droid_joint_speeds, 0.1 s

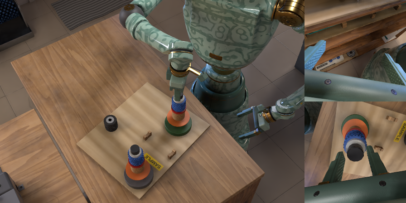R joints 98 10 -81 80 133 -125 -169, 494 -11 1087, 0 -1 -100, 97 24 0, 43. L joints -15 49 -27 105 98 -32 110, 292 203 737, 35 -70 -63, -91 -42 -4, 110. Torso joints 353. Base. Camera 1275 352 2196, -51 -31 -80, -48 88 -4

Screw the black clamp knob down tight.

[-0.05, -0.01, 0.03, 0.00, -0.03, -0.03, 0.01, 0.61, 0.00, 0.00, 0.00, 0.00, 0.00, 0.00, 0.00, 0.00, 0.000, 0.000, 0.000, 0.00]
